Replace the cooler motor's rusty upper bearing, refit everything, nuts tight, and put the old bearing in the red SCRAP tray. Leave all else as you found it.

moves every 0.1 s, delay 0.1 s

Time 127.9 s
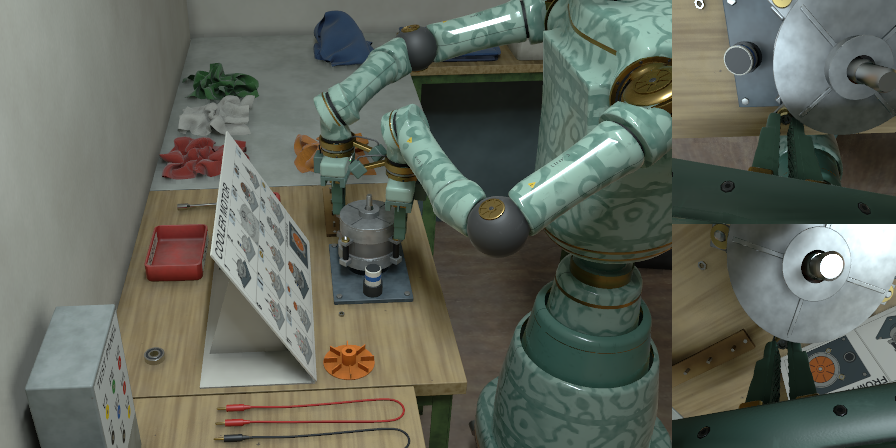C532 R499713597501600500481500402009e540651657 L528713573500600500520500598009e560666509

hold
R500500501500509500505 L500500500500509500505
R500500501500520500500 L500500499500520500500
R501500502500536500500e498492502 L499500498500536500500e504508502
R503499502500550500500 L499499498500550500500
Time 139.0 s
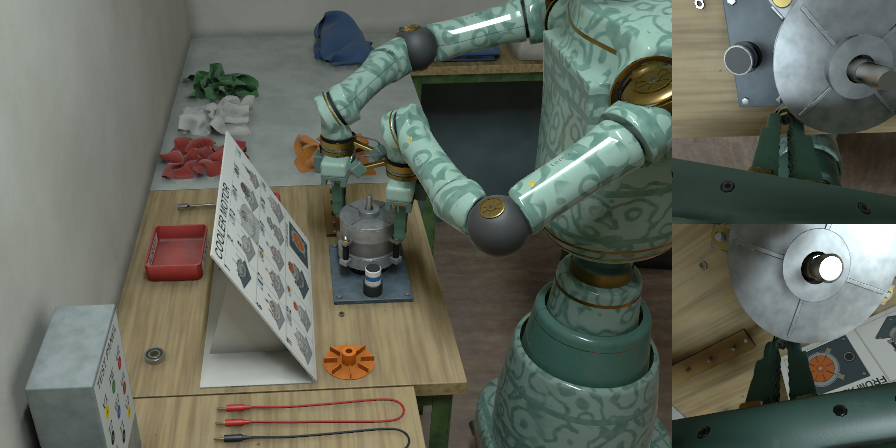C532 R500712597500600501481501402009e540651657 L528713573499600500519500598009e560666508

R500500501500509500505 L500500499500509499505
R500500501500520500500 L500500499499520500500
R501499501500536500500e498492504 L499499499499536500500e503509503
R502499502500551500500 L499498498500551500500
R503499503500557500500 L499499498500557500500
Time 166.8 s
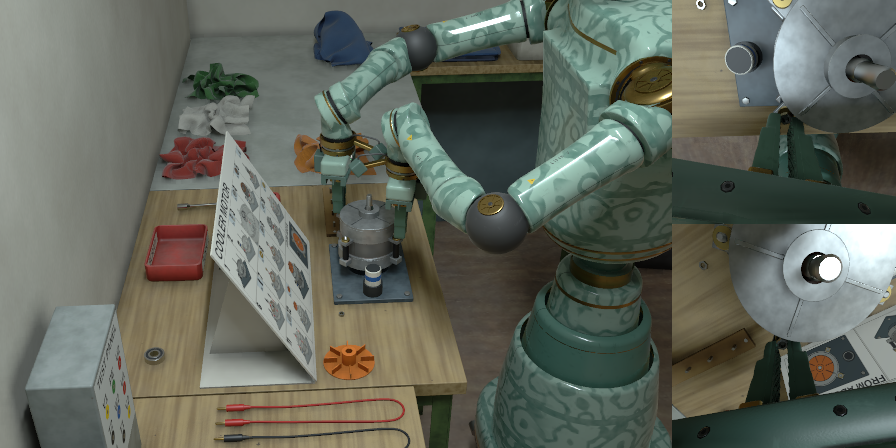C532 R500712597500600500481500402009e540651657 L528712573499600499520501598009e559665508

R500499502500537500500 L500500499500536500500
R502500502500551500500 L499499498500550500500e504509502
R503500502501557500500e498490504 L498499498499556500500
R503499502501554499500 L498499498499554501500
R503499501500533499500 L499500499500534500500
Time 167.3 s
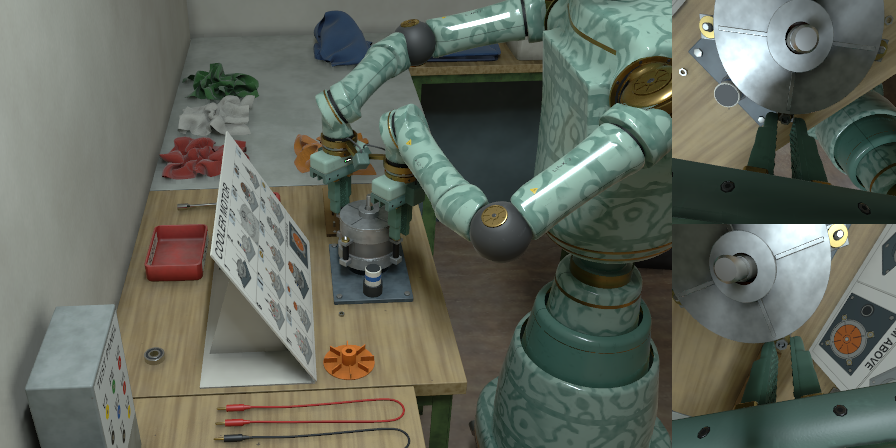C532 R500712598500600500419500442014e539648659 L528712572500600500581500559014e561669509

R502499500500511500500 L500500500500511500500
R500500500
R500500500500500500500
R501500500500498500493 L500499500500499500493
R500500500500491500500 L501499500500492500500
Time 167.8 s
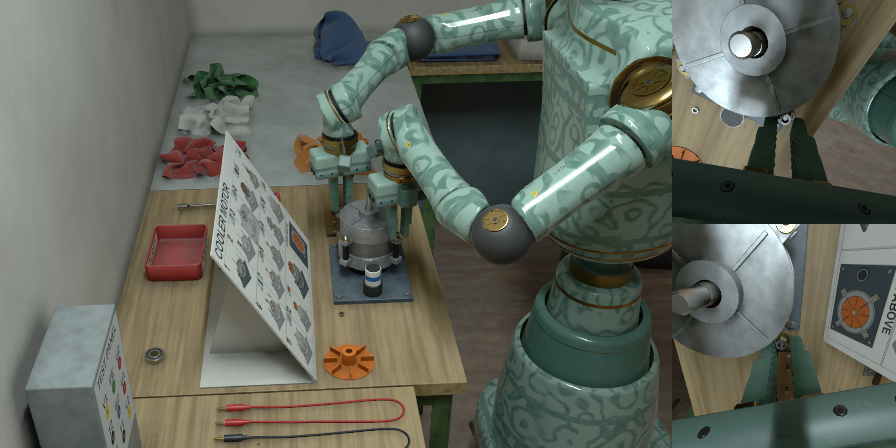C532 R500712598500600500405500468014e539647659 L527712572500600500595500532014e562671510

R499500500500482500500 L501499500500481500500e499499499
R498500499499465501500 L502499501500464500500
R498500499499449501497 L503499502500449500497
R498500498499442501500e502505496 L502499502501443500500e496489497
R498500498500446501500 L502499502501446500500
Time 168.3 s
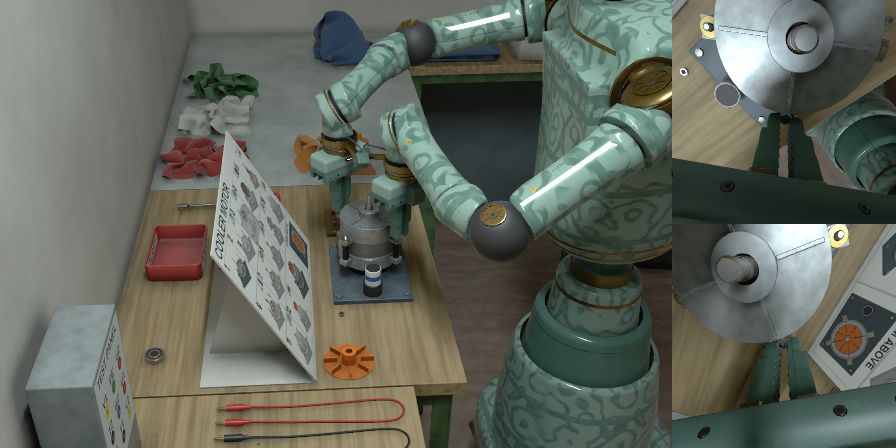C532 R500712598500600500434500425009e539649659 L528712572500600500566501575009e560668509

R499500499500467501500 L501499501500466500500
R499500500500488501500
hold
hold
R499500501500510500505 L500499499500509500505
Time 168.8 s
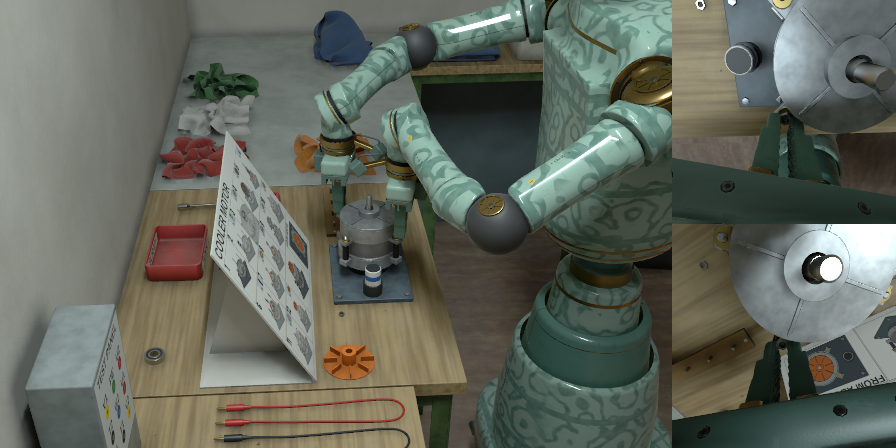C532 R500712597500600500481500402009e540650657 L528712573499600500519500598009e559665508

R500500501500521500500 L500499498500520500500e502506501
R501499501500536500500 L500499498499536500500
R502499502500551500500 L499500498499551500500
R503499503501557500500 L498499498499557500500e505512504
R503500502501554499500 L498500499499553500500
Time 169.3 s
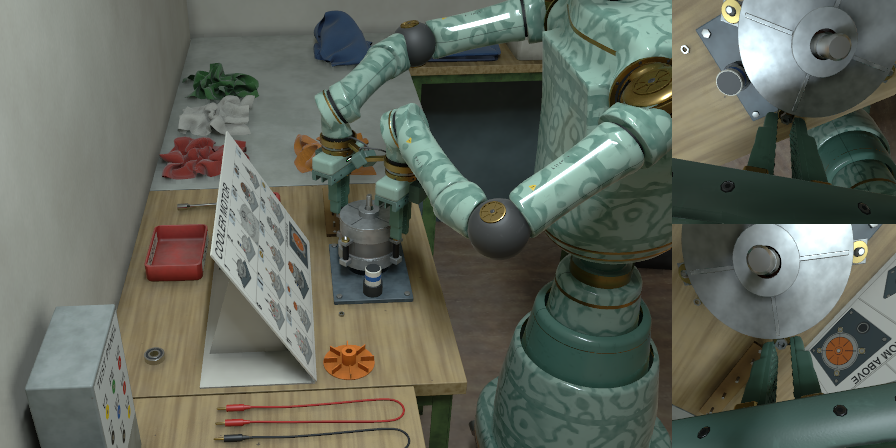C532 R500712598500600500434500425014e539649659 L528712572500600500566500575014e560667508

R502499501500534499500 L499500499500533500500
L500499500500512501500
R501500500500501500500
L501500500
R501500500500500500493 L501500500500499500493
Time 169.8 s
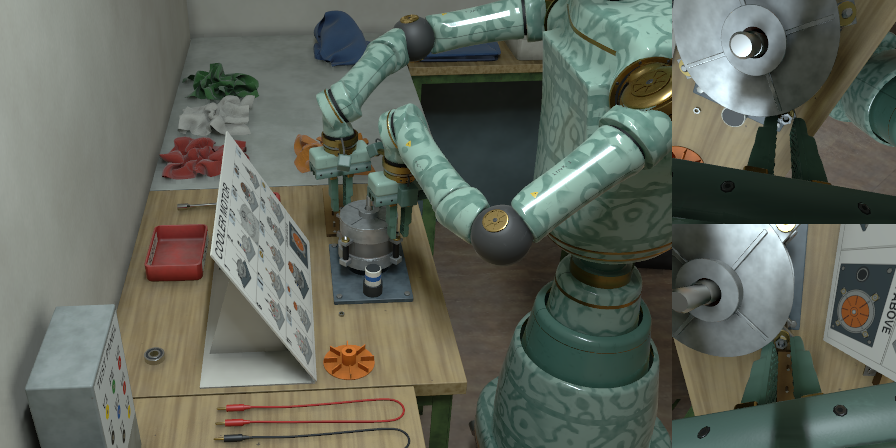C532 R500712598500600500405500468014e539647660 L527712572499600500595501532014e562671510

hold
R500499500500498500500 L501500500500498499500
R500499499500491500500 L501500500500492499500
R499499499500481501497 L501500500500482500497
R499499498499465501500 L502500501500464500500e499495498
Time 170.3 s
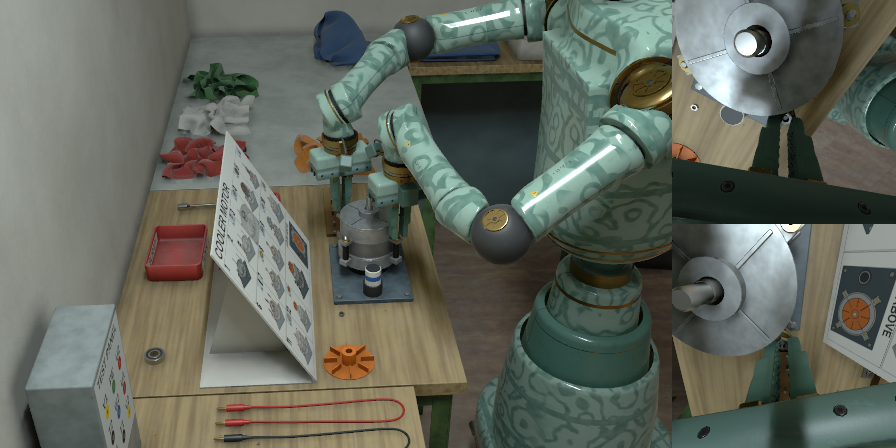C532 R500712598500600500407500463009e539647659 L527712572500600500593500537009e561670509

R498499498499450500500 L503500502500449500500
R498498497500443500500 L502498502501443500500
R499497497500446501500 L502497502501446500500e495489497
R500497498499466501500 L501497502501466500500
hold
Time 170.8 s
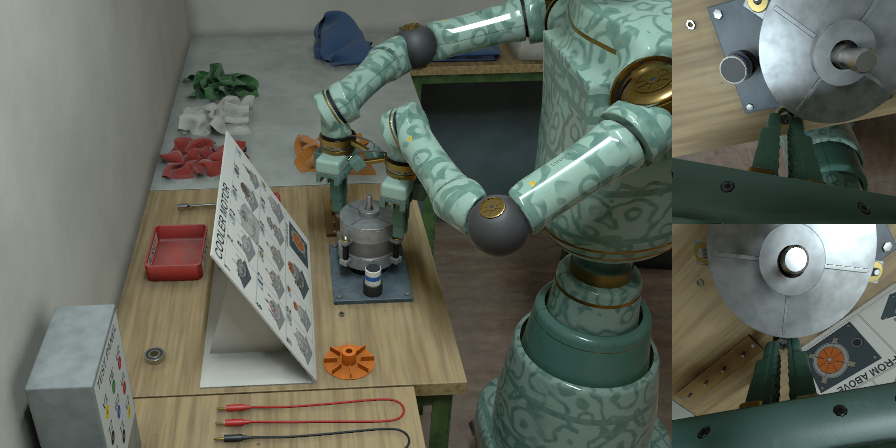C532 R499711597500600500470501405009e540651657 L528711573500600500529500596009e559665508

R500499501500498500500
L501500500
hold
L501499500
R501495500 L501496500
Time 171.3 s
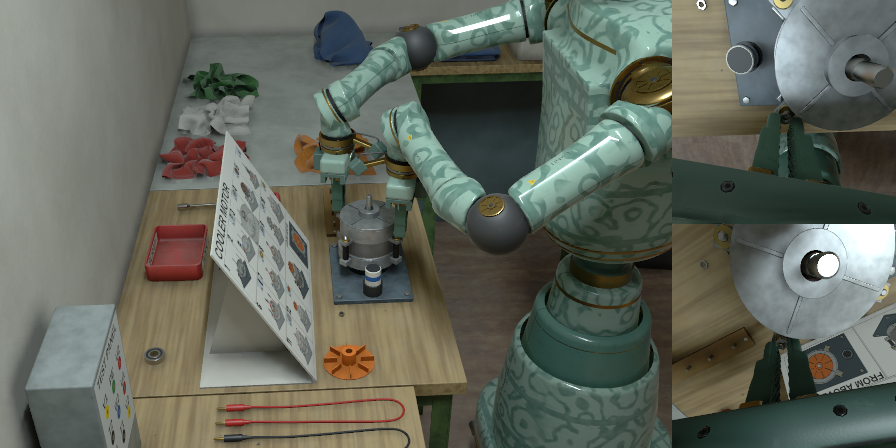C532 R499711597500600500481500402009e540651658 L528711573500600500520500598009e559665508

R502491502 L501492499
R507491509 L506491494
R513493517 L512493487
R519496526e502495535 L518496480
R524499533 L522499475
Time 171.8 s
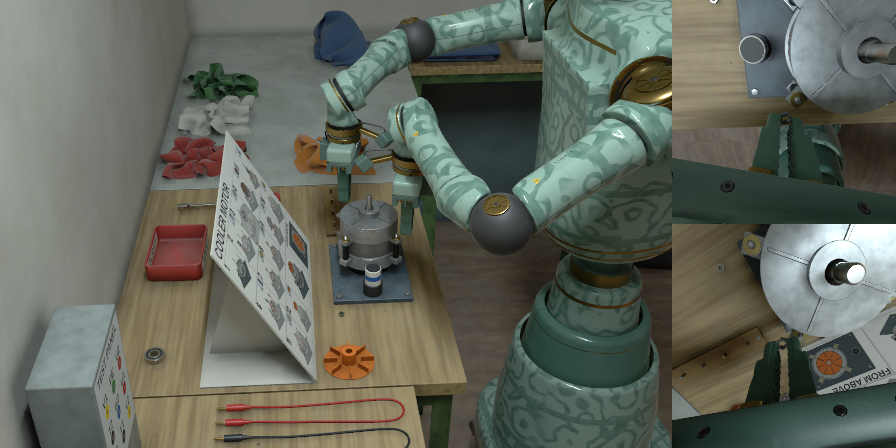C532 R503707602500600500481500402009e539649664 L532708569499600500520500598009e560662504

R527502537 L524507473
R528507538 L523515474e524511476
R525519534 L517525480e524518484
R520531529 L512534487e522522492
R513539519 L506538494e518523499
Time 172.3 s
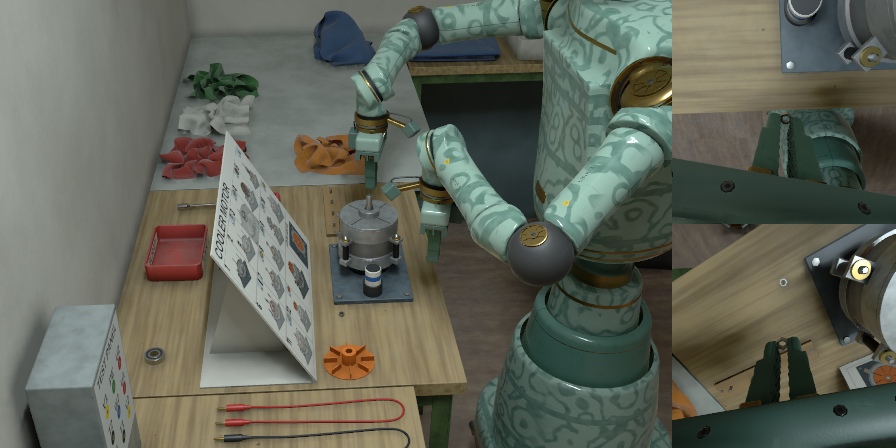C532 R517713621500600500481500402009e545651687 L543716556499600500520500598009e571666490

R507543509 L502538497e515522504
R503539503 L501533499
R501531501 L500526500
R500523500 L500519500
R500516500 L500513501
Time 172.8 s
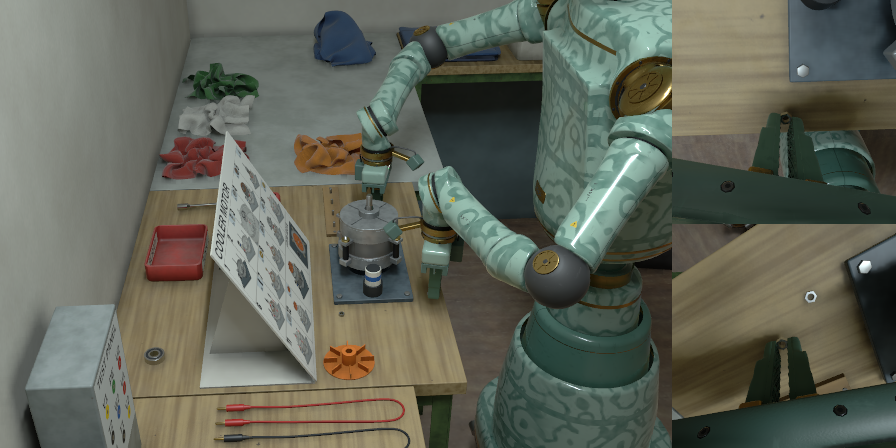C532 R519734625501600500481500402009e551662689 L544735554500600500520500598009e579677492

R501510500 L501508501
R501505500 L500505500
R501504500 L500504500
R500504500500501501500 L500503500
hold
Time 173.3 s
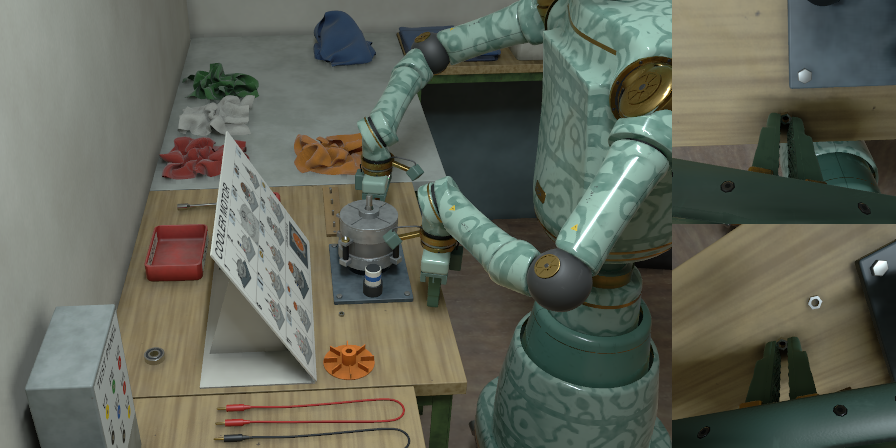C532 R520739625500600500481500402009e552665688 L544739554500600500520500598009e581679493

R500501500500500500500
hold
hold
R500500500 L500500500
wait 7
R500500500500500500515 L500500500500500500515
hold
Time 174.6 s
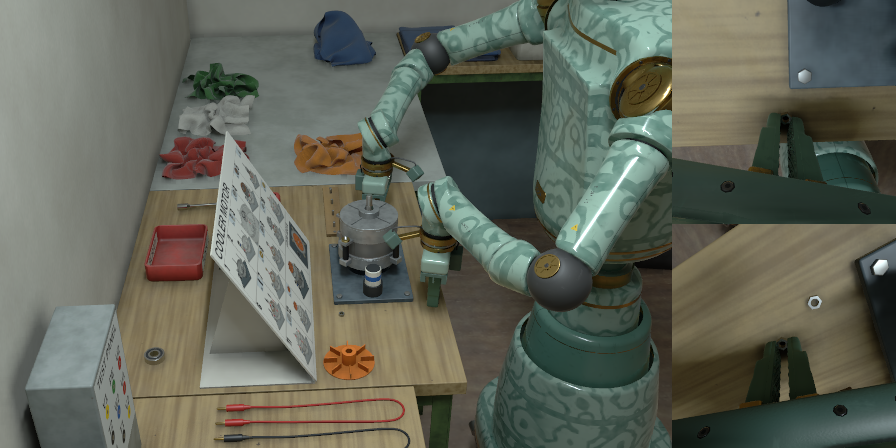C532 R520739625500600500480500402009e552666688 L544739554500600500520500598009e580679493

hold
hold
R501498500 L501498500
R501491500 L501492500
R500482500 L501485500
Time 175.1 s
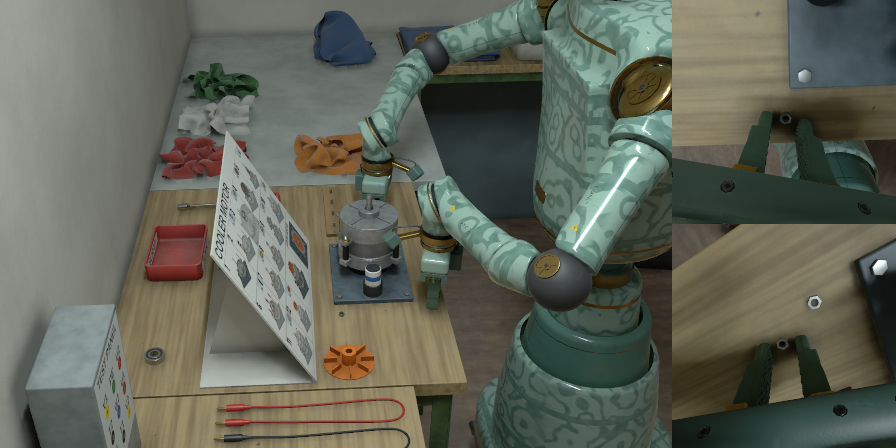C532 R520738625500600500480500402024e552666688 L544738554500600500520500598024e580679493

R500474500 L501478500
R500466500 L501471500
R499459498500501500500 L500464500
R497454495500503500500 L499459501500501499500
R492454487500507499500 L496457504500504499500
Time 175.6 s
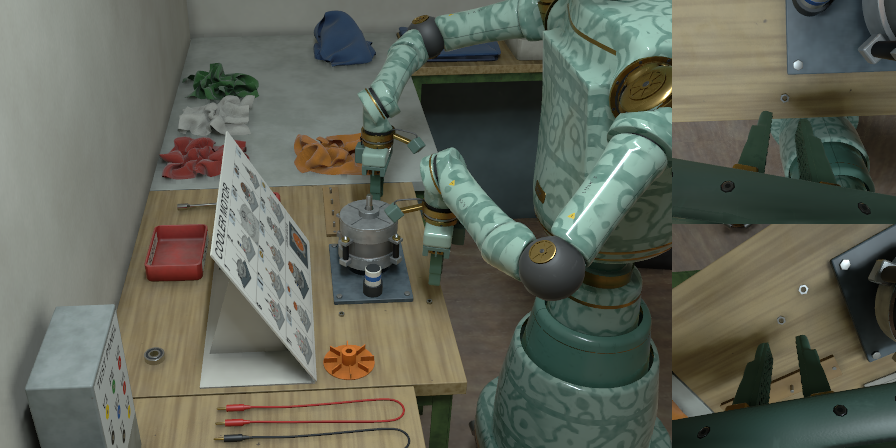C532 R519720625499600500479500402024e549657691 L544722555499600500520500598024e576672490

R485458478500511499500 L491458510499509500500
R478471468501516499500 L484466518499516500500
R473484461500521500500 L477476525500521499500e474491527
R472494459500522500500 L473488529500524499500e478501534
R474501462500521500500 L473498529500524500500e483507535
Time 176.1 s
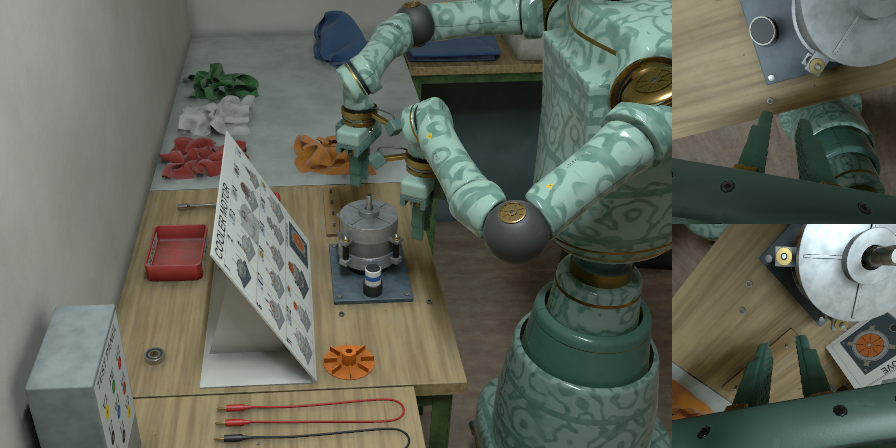C532 R508704609500600500451500413024e541645677 L535704564500600500546500589024e563661497

R481510471500516501500 L481511522500518501500
R488518481500510501500 L490520513500511501500
R494521491 L495521506
R499520498 L499518502500501501500
R500514501 L501511500
